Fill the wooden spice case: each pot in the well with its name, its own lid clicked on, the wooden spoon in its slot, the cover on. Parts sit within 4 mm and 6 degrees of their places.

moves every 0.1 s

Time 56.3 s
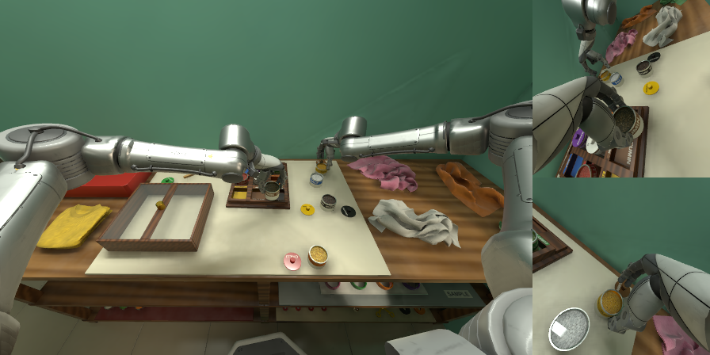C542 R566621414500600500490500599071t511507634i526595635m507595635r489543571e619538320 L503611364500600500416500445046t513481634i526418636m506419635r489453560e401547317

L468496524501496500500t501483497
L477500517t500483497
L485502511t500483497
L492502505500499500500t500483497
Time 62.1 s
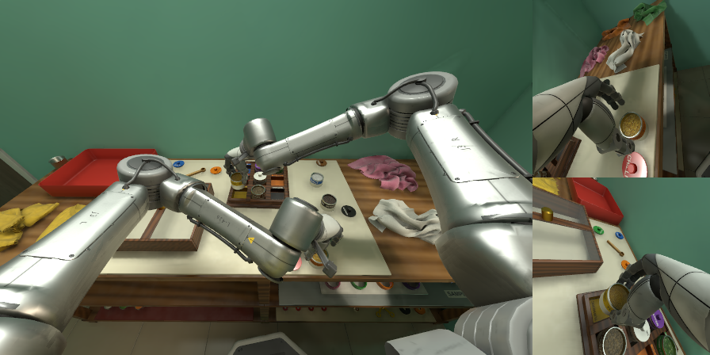C542 R474610374501600500429501570047t514520634i526583636m507583635r489547560e577534341 L539620311500600500419500442071t511493634i526405636m507406635r489457571e434569324

Rt500517497
Rt500517497
Rt500517497m500492498
R500500499t500517497
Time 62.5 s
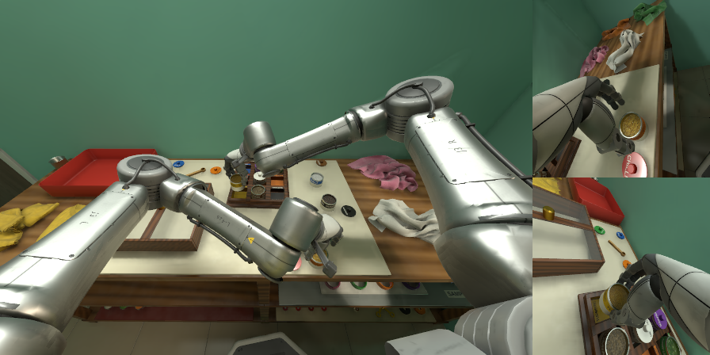C542 R474611373500600500429500570047t514520634i526583636m507583635r489547560e577535341 L539620311500600500419500442071t511493634i526405636m507406635r489457571e433569324

R500505499t500517497
R501511498t500517497
R501517498t500517497
R500520499501500500500t500517497
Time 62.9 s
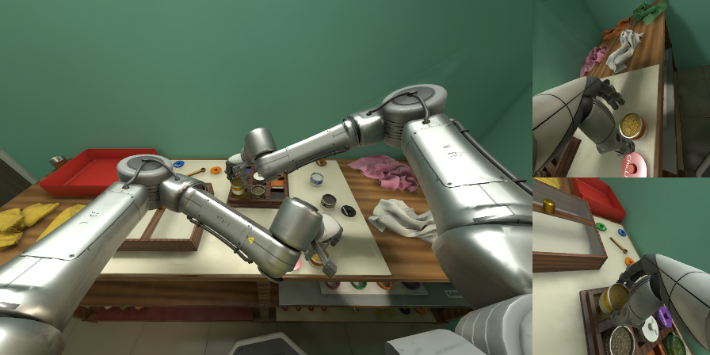C542 R474616373500600500429500570047t514520634i526583636m507583635r489547560e577539341 L539620311500600500419500442071t511493634i526405636m507406635r489457571e433569324

R499519499t500517497
R499516498t500517497
R500512498t500517497e497507501
R500510499t500517497e496505501
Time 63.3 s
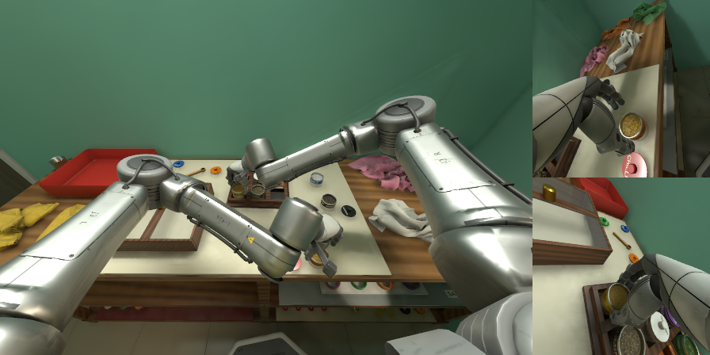C542 R474624373500600500429500570047t514520634i526583636m507583635r489547560e576544342 L539620311500600500419500442071t511493634i526405636m507406635r489457571e433569324

R499507499t500517497e497505501
R499505499t499517497e499505501
Rt499517497e499504500
Rt499517497
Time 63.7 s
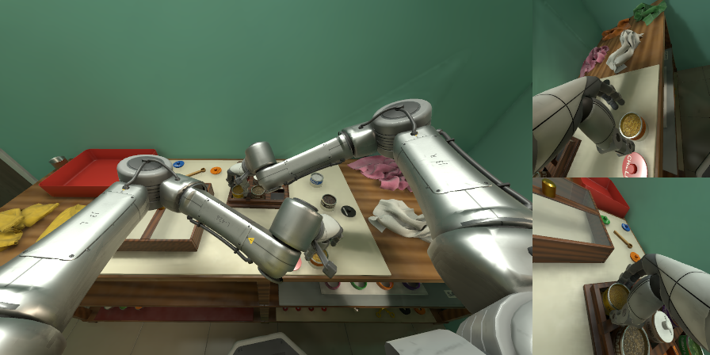C542 R474625373500600500429499570047t514520634i526583636m507583635r489547560e576545342 L539620311500600500419500442071t511493634i526405636m507406635r489457571e433568324

Rt499517497
R500499499t499517497
Rt499517497
Rt499517497
Rt500508499i500495499m500496499 L499505499t501496500i500502500m499504500
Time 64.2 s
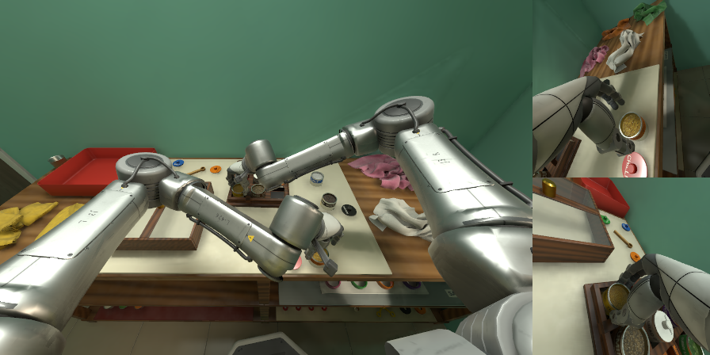C542 R474624373500600500429500570047t514520634i526583636m507583635r489547560e576545342 L539619311500600500419500442071t511493634i526405636m507406635r489457571e434568324

Rt500501500i500499500m500499500 L499515499t501493500i500506500m499507500
R499498499t500499500i500501500m500501500 L500519499t502490500i500509500m500510500
L500517499t502490500i500510500m500510500
R501492498t500499500i500501500m500501500 L500511499t501496500i500506500m500505500
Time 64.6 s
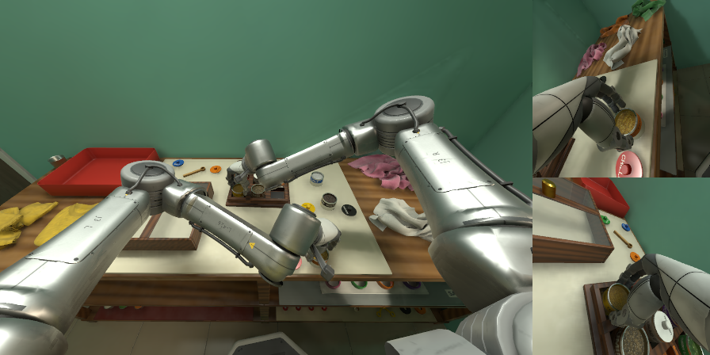C542 R474624373500600500429500570050t513518634i526584636m507584635r489547560e576544342 L539625311500600500419500442055t513485634i526412636m507414635r489457571e433573323

R502480498i500501500m500501500 L499506499t500502500i500505500m500504500
R514472497500499500500t499495500i500505500m500505500 L499503499t500499500i500502500m500501500
R532474493r500498505 Lt501490499i499504499m500504499r500500498
R548480491i500503500m500503500e542480484 Lt501483498i499506499m500506499r500500497
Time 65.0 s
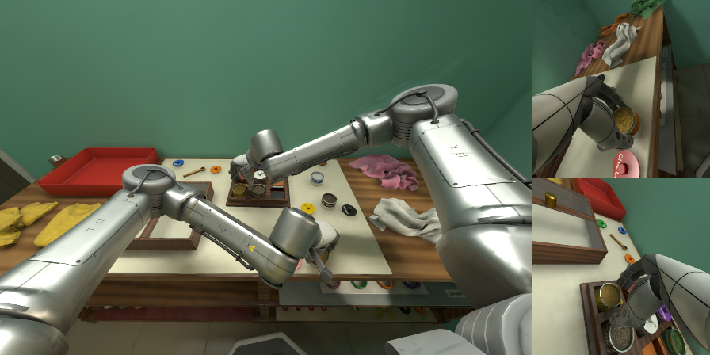C542 R479616373500600501428499570056t513515634i526588636m507587635r489547560e584537340 L539627311500600500419500442050t513484634i526418636m507418635r489457571e433575322

R555485491t500499500r500499506e549481479 Lt501482497i499507499m500507498r500500497
R557488491499499499500r500499506 L500499499t501482497i499509499m500509498r500500497
R556488490r500499505 Lt501482497i499510499r500500497
R556489490500499499500r500499504 Lt501483497r500500497
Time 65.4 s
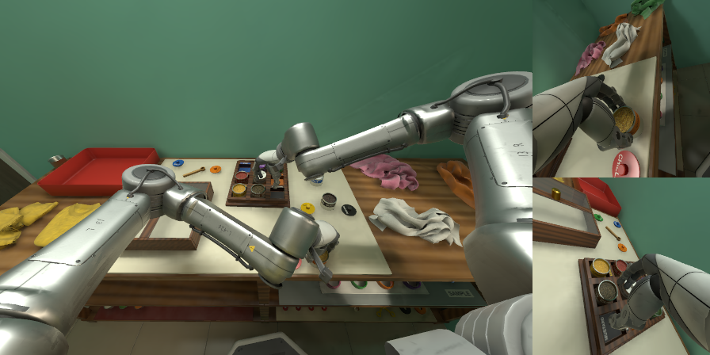C542 R504610369500600500427500569060t512513634i526589636m507589635r489544569e604530329 L539627311500600500419500442046t513481634i526418636m507419635r489457566e433575322

R556489490500499500500 Lt501482497r500499497
R556489490499499500500e540483463 Lt501482497r500499497
R556488490499499499500 Lt501482497r500499497
R556488490 L498495501t501482497
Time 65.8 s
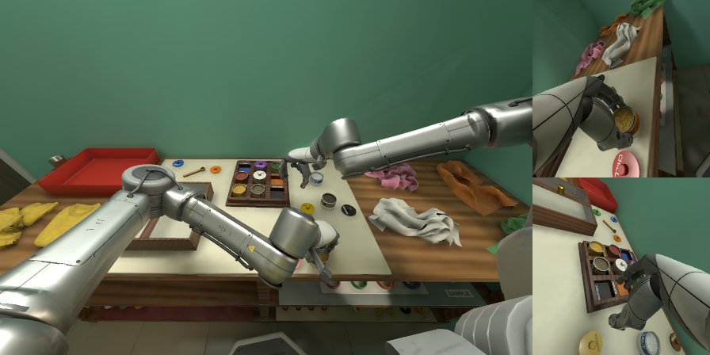C542 R527605365499600501426499568060t512513634i526589636m507589635r489544571e622525313 L539628311500600500419500442046t513482634i526418636m507419635r489455562e432575322

R556489490499499499500 L497487506t501482497r500499498
R555489490 L493482519t501482497
R555488491500499500500 L487483535t501482497r500498499e481478502
R556488491 L483485548t501482497e475476501
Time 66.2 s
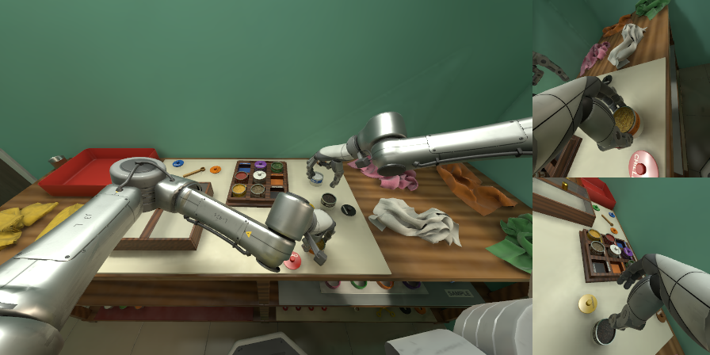C542 R551601362499600501426499567060t512513634i526589636m507589635r489544571e636521294 L536622319500600500419500442046t513482634i526418636m507419635r489454560e428569323

R556488490499499499500 L481486552t501482497e477476500
R553490490499499499500 L481486553t501482497e479478499
R549492491 L481487553t501482497e484479499
R540496493 L481487553t501482497
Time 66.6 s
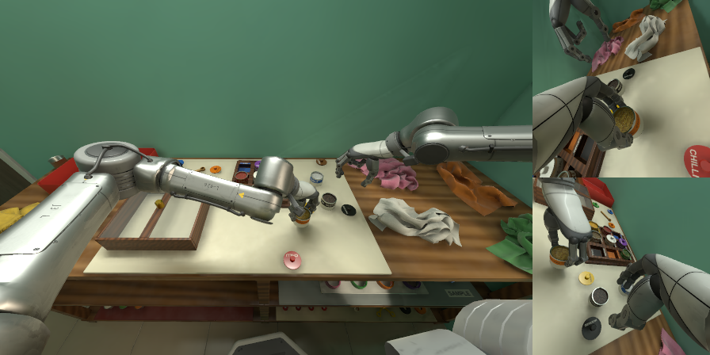C542 R573596358499600501425499566060t512513634i526589636m507589635r489544571e644520275 L529617341500600500419500442046t513482634i526418636m507419635r489453560e419559323

R529500495499499499500 L481487553t501482497
R517501497 L481486553t501482497
R507500498 L481487553t501482497
L482487553t501482497
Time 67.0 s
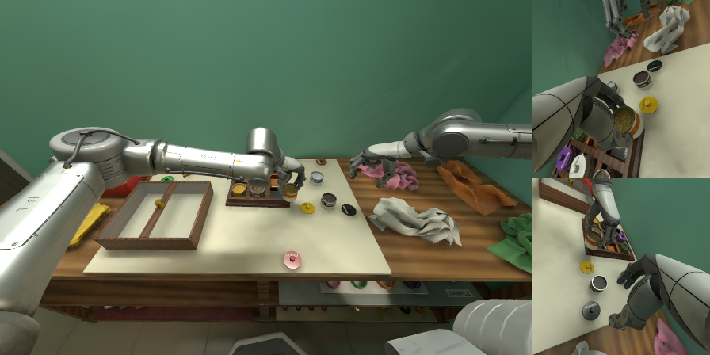C542 R581597357500600500424500565060t512513634i526589636m507589635r489544571e645521269 L521612364500600499419500442046t513482634i526418636m507419635r489453560e415551323

L482488552t501482497e506487502
L483490547t501482497e509489502
L485493541t501482497
L489498531t501482497
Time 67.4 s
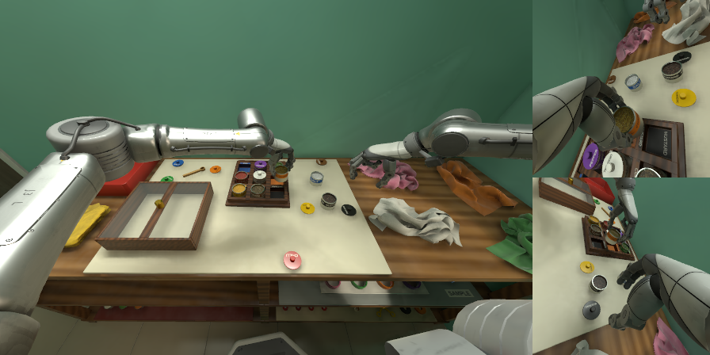C542 R582597357500600500424500565060t512513634i526589636m507589635r489544571e645521269 L514608385500600499419500442046t513482634i526418636m507419635r489453560e419547323

L492501521t501482497
L495503511t501482497
L497501504t501482497
Lt501482497
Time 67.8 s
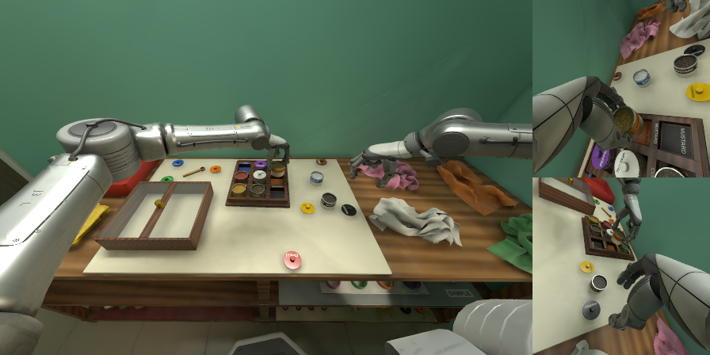C542 R581597357500600500424500565060t512513634i526589636m507589635r489544571e645521269 L512609391500600500419500442046t513482634i526418636m507419635r489453560e421548324

L499499498t501482497
Lt501482497
Re499493505 L499502499t501482497
L499507499t501482497
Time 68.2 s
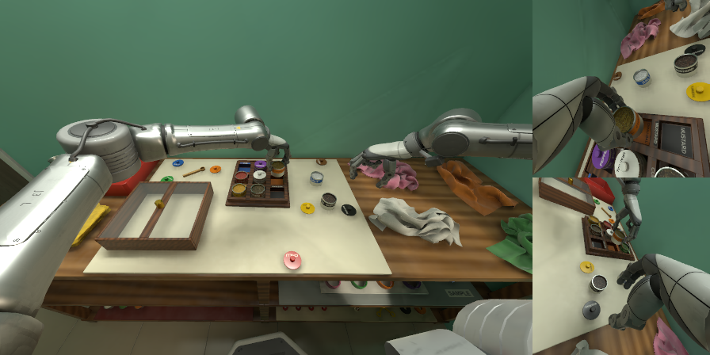C542 R581597357500600500424500565060t512513634i526589636m507589635r489544571e645521270 L512610391500600500419500442046t513482634i526418636m507419635r489453560e421549324

L499512499500500499500t500482497
L499516498t500482497
L499513499t500482497
L499512498t500482497
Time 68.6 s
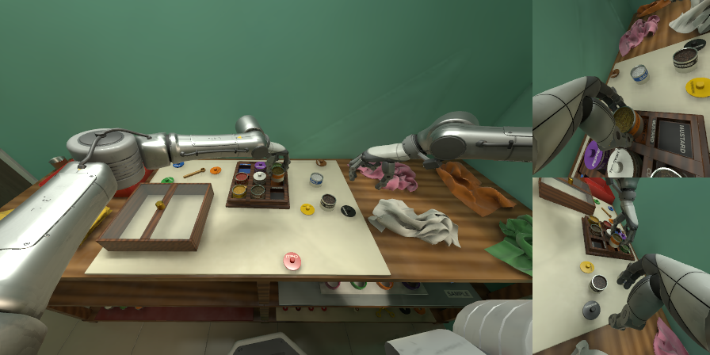C542 R581598357500600500424500565060t512513634i526589636m507589635r489544571e645521270 L512617391501600500419500442046t513482634i526418636m507419635r489453560e421554324

L499512498t500482497
L500513498t500482497
L500513499t500482497
L499511499t500482497
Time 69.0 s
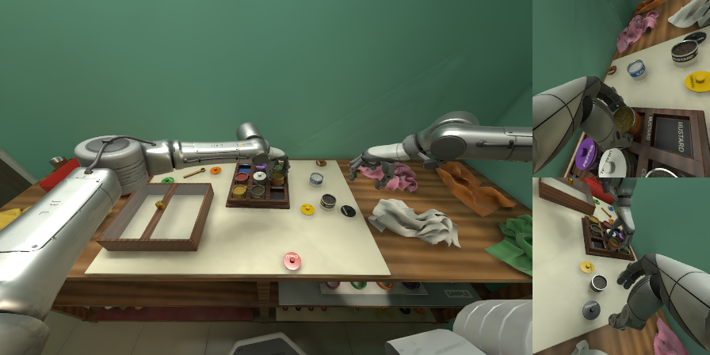C542 R581598357500600500424500565060t512513634i526589636m507589635r489544571e645521270 L512623391501600500419500442046t513482634i526418636m507419635r489453560e422558324

L499508499t500482497
L499505499t500482497
L499503498t500482497
Lt500482497
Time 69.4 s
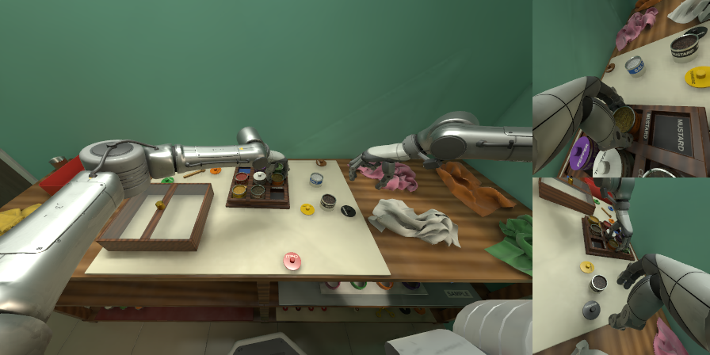C542 R581598357500600500424500565060t512513634i526589636m507589635r489544571e645521270 L512626391501600500419500442046t513482634i526418636m507419635r489453560e422560324

Lt500482497
Lt500482497
Lt500482497
R496503500500502500500t499496500i499503500m500504500 Lt500482497
R489509502500505500500t499494500i499505500m500506500 Lt500482497
